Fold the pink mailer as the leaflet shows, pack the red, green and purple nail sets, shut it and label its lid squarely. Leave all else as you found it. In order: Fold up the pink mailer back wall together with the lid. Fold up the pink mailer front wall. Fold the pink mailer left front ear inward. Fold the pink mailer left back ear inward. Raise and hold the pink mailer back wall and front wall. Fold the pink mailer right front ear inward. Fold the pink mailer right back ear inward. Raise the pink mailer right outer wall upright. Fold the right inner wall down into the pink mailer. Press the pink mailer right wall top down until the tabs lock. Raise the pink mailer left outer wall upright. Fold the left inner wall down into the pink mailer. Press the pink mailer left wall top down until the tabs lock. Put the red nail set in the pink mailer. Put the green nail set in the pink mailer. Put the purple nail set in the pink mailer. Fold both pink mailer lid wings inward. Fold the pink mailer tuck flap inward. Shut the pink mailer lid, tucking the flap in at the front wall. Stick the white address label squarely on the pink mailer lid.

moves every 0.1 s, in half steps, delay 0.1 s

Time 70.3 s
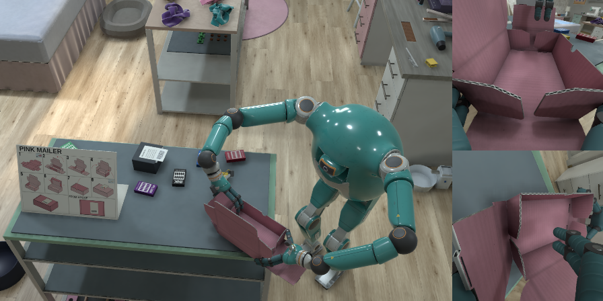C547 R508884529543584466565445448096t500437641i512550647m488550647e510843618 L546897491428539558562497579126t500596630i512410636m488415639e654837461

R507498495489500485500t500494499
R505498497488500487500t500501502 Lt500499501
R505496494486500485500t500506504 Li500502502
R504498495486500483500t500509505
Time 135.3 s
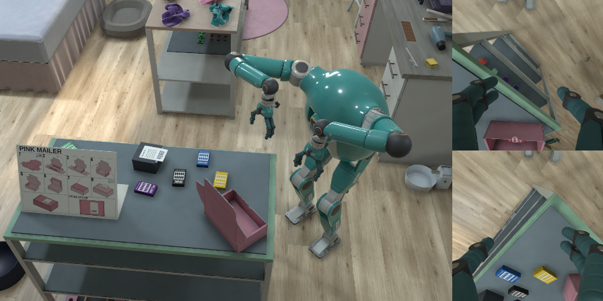C547 R542874635487599489562500421102t500440645i512559647m488558647e511828704 L590874571486598489561500421089t500554646i512448647m488448647e657795535

B489484505
B492489503
B496494502
hold
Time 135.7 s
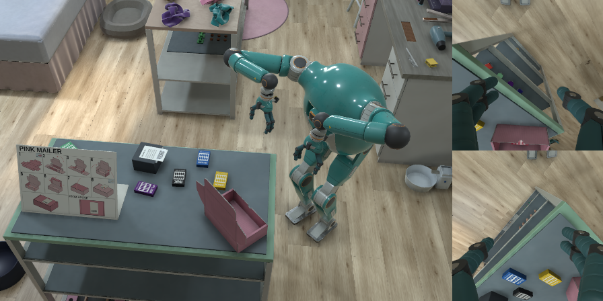C547 R542874643487599489563500422102t500440645i512559647m488558647e510828711 L591874580486598489563500422089t500554646i512448647m488448647e658795544

B500496501
B501490502
B501484504
B501478505
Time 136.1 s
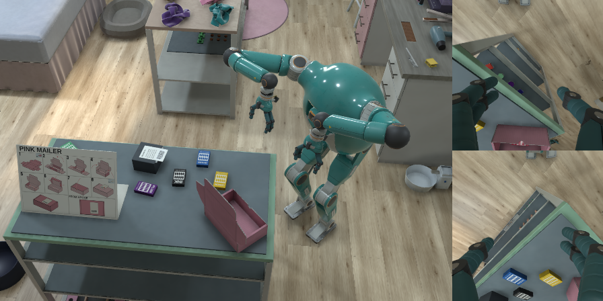C547 R542874644486599489563500423102t500440645i512559647m488558647e509828712 L590874581486598489563501422089t500554646i512448647m488448647e658795546

B501473506
B501470507
B501468508
B502465508
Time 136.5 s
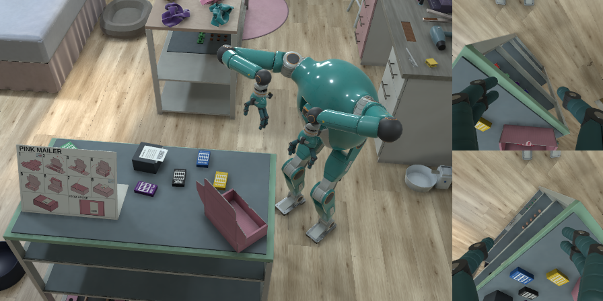C547 R535874651487599489565500424102t500440645i512559647m488558647e501828718 L585874588486598489564501423089t500554646i512448647m488448647e653795555

B502464508
B502464508
B502465508
B502467508
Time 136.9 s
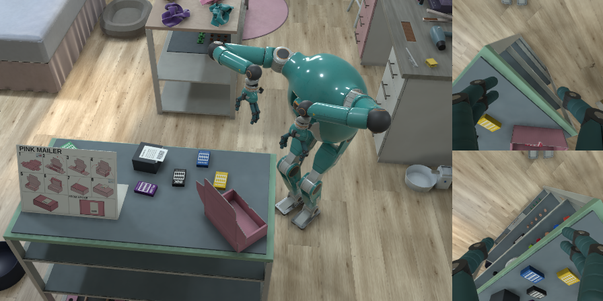C547 R524874660487599489566500425102t500440645i512559647m488558647e489828726 L576874599486598489566500425089t500554646i512448647m488448647e645795567

B501470507
B501473507
B501477506
B501482504
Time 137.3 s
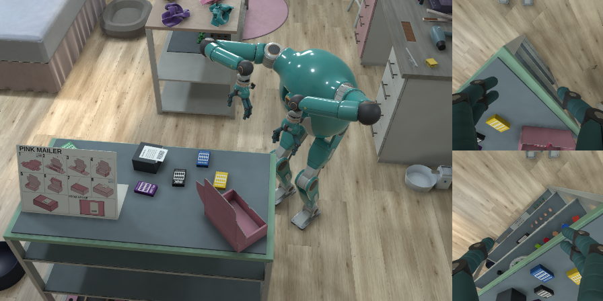C547 R516874667487599488568500427102t500440645i512559647m488558647e479828733 L569874607487598488568500426089t500554646i512448647m488448647e638795577

B501488503
B500494502
B501497501
B503495501
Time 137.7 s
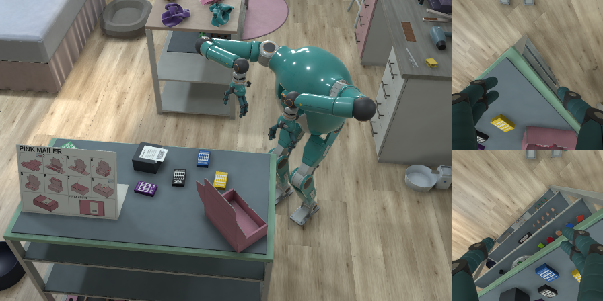C547 R512874670488599488569500428102t500440645i512559647m488558647e474828735 L565874611487598488569500427089t500554646i512448647m488448647e635795581

B506489502
B509483504
B511478506
B514473507
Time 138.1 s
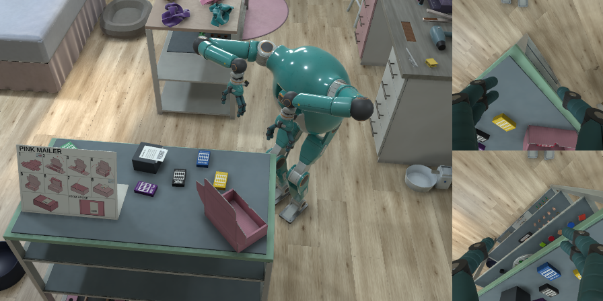C547 R508874671487598488569500428102t500440645i512559647m488558647e470828736 L562874612487598488569501428089t500554646i512448647m488448647e632795583

B516469508
B518467509
B518465509
B518465509
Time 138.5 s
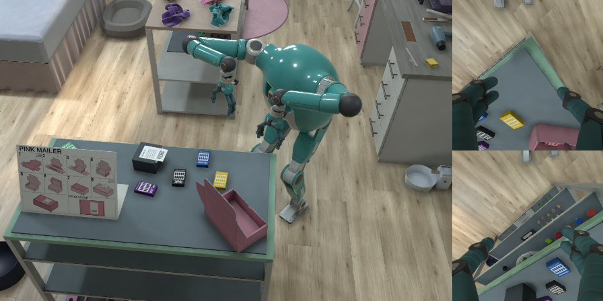C547 R495874673488599488571500430102t500440645i512559647m488558647e455828737 L550874616487598488571501429089t500554646i512448647m488448647e621795588

B518465509
B518467509
B516470508
B514474507
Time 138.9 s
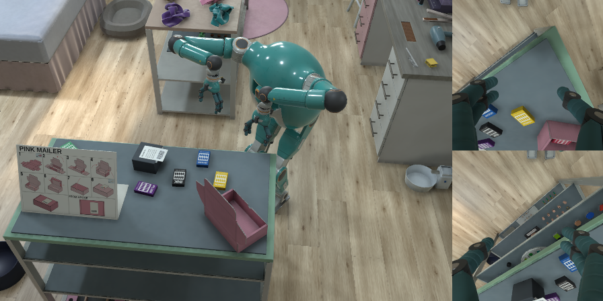C547 R480874676488599487573500432102t500440645i512559647m488558647e438828738 L536874620488598487573500431089t500554646i512448647m488448647e608795594

B511479505
B509484504
B506489503
hold
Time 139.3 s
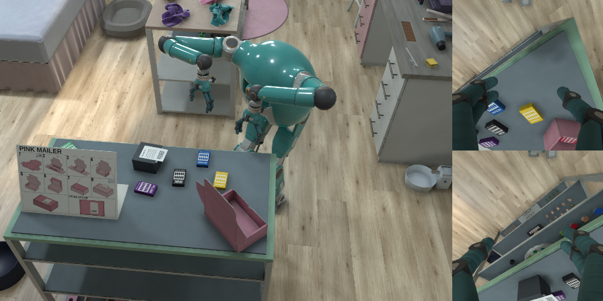C547 R470874677489599487574500433102t500440645i512559647m488558647e427828739 L527874622488598487574500433089t500554646i512448647m488448647e599795597

B502497501
B505494502
B510489503
B515484505
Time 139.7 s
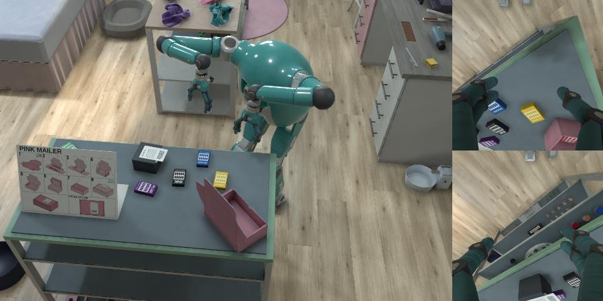C547 R468873677488598487575500433102t500440645i512559647m488558647e424828739 L526874622488598487574501433089t500554646i512448647m488448647e597795598

B519479506
B523474507
B526471508
B529468510
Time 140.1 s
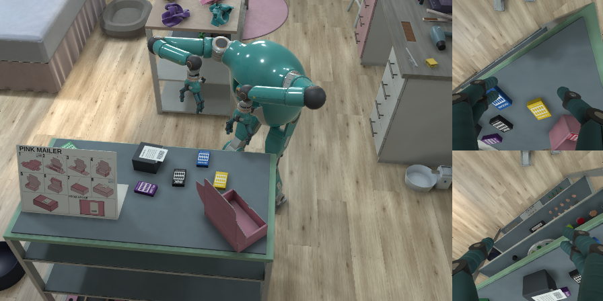C547 R457874675489598487576500435102t500440645i512559647m488558647e412828736 L516874621488598487575501434089t500554646i512448647m488448647e588795599

B531466511
B532465511
B533464510
B533464511
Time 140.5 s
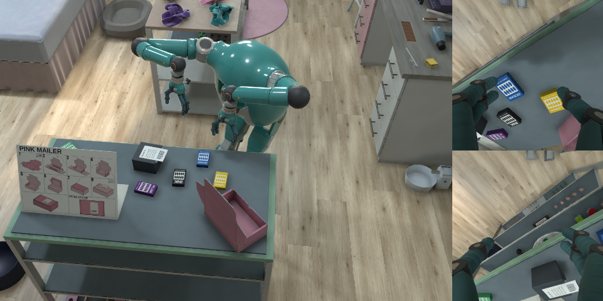C547 R438874672489599487578500437102t500440645i512559647m488558647e392828731 L499874620488598487577500437089t500554646i512448647m488448647e572795599

B533464511
B532465510
B530467510
B527471509
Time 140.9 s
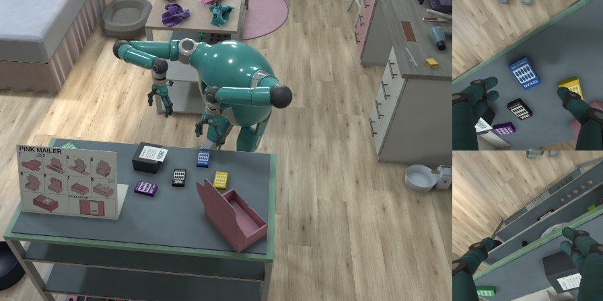C547 R418874667490599486580500440102t500440645i512559647m488558647e371828726 L481874618489598486579500439089t500554646i512448647m488448647e554795599

B524474508
B520477507
B516482506
B512486504
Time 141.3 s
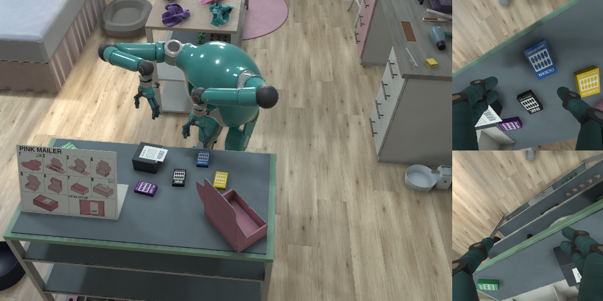C547 R404874664490599486581500442102t500440645i512559647m488558647e355828721 L467874615489598486581500441089t500554646i512448647m488448647e542795599

B508491502
hold
hold
hold
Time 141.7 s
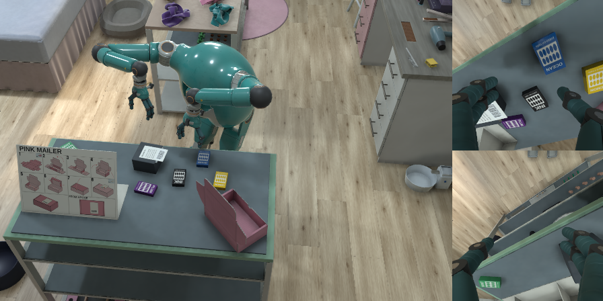C547 R398874662490599486582500442102t500440645i512559647m488558647e349828719 L462874615490598486581500442089t500554646i512448647m488448647e537795599

hold
hold
hold
B503496500
